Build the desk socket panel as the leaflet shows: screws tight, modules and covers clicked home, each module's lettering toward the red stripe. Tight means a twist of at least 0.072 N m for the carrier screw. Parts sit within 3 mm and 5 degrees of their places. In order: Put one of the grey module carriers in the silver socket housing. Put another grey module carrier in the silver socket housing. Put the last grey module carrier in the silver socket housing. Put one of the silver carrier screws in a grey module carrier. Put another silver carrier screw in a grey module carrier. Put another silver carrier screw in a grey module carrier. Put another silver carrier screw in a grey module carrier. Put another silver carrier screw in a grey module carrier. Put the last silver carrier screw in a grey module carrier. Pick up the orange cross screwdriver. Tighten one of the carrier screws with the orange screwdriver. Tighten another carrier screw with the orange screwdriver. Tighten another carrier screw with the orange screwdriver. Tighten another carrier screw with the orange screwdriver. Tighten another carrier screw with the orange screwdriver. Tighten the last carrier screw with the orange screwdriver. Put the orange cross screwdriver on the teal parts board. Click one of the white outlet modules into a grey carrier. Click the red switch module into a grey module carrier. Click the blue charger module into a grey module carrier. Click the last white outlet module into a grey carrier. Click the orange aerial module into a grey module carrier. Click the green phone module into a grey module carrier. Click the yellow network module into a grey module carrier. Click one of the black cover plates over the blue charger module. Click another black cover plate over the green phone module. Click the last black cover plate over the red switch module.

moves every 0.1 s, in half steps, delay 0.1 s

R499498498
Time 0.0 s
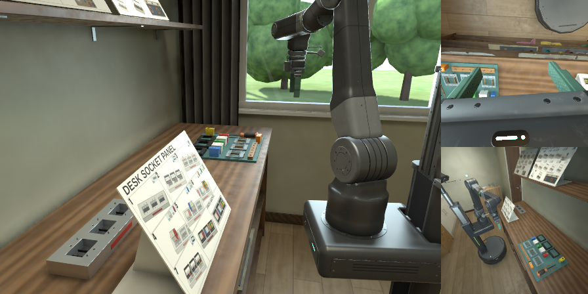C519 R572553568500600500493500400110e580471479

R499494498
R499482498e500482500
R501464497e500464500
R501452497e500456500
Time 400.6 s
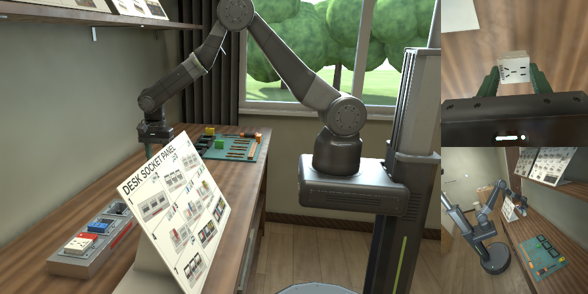C519 R445606513500600501402500521049e511484497

R450498372
R449498373
R450500375
R450500375
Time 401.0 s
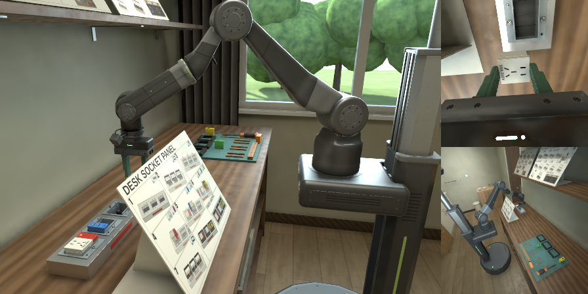C519 R433606485500600501402500521049e507491481

R451500374
R456508390
R469520420
R483520455
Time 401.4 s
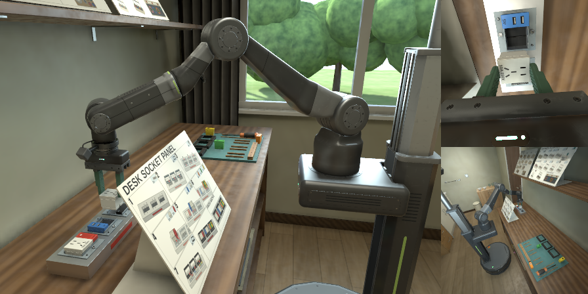C519 R422607458500600501402500521049e503503467

R495508484
R500500500
R502498503
hold
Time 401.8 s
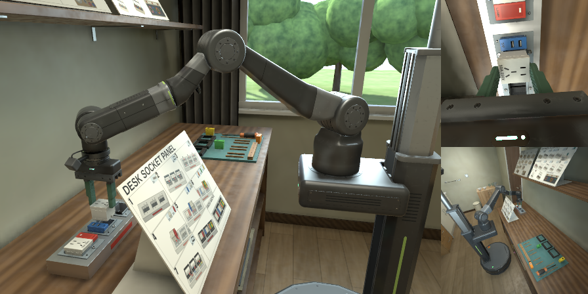C519 R420610452500600500402500521049e502508464

hold
hold
R504498505
hold
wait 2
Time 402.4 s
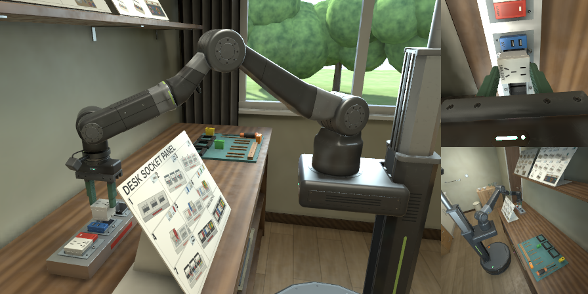C519 R420610452500600500402500521049e502508464

R501510504
R501522504
R501528504
R500526500498500501500
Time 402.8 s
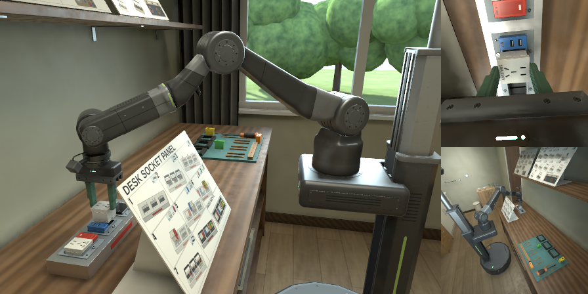C519 R420614452500600500402500521049e500510464

R502524499
R503524500
R502526503
R502524503
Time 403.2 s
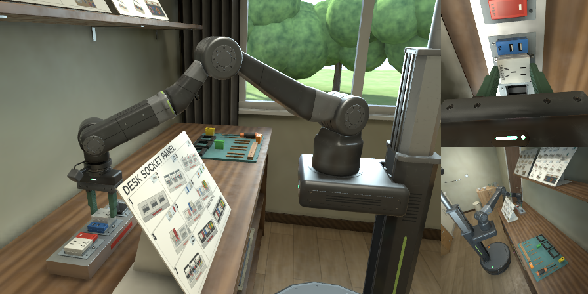C519 R420618452499600500402499521049e499512463

R502522503
hold
hold
R502522503
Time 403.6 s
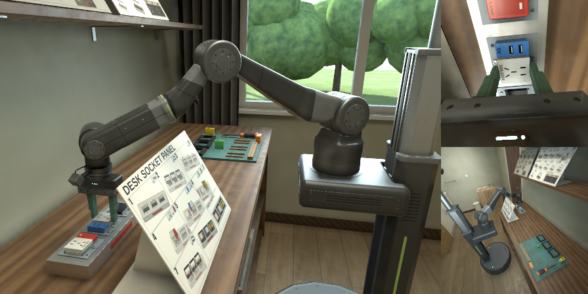C519 R420621452499600499402500521049e499514463

R502534503
R502530503
R502524503
R502514503
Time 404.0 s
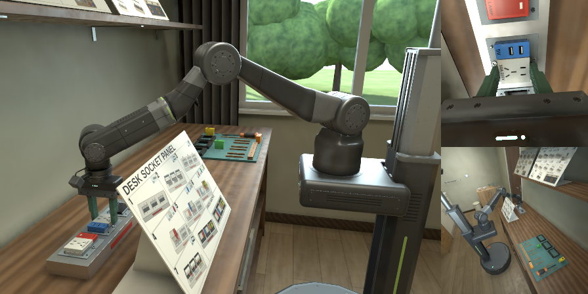C519 R420622452499600500402499521049e498515463

R502504503
R502498503
R502492503
R502490503
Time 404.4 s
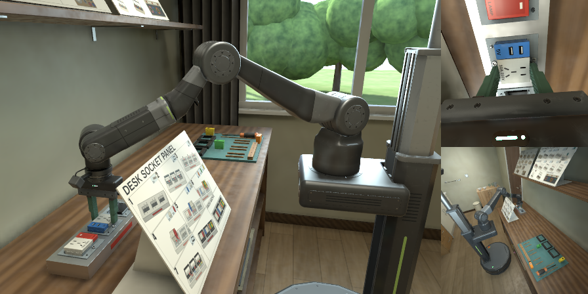C519 R420622452499600500402499521049e499515463

hold
hold
R502490503500500500510
hold
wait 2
